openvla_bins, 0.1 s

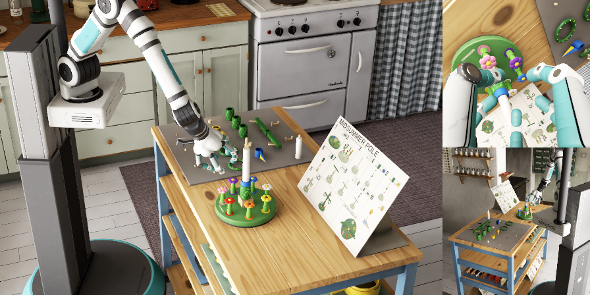R 3 45 2105, 43 59 68, 83 -56 -4, 59, tips 0 -38 146, 36 -12 146, 22 30 146, -22 30 146, -36 -12 146. Base. Camera 2073, -1 -86 -50

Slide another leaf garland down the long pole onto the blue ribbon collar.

127 119 144 133 120 136 96 128 128 128 128 128 128 128 128 128 128 128 128 128 128 128 128 128 128
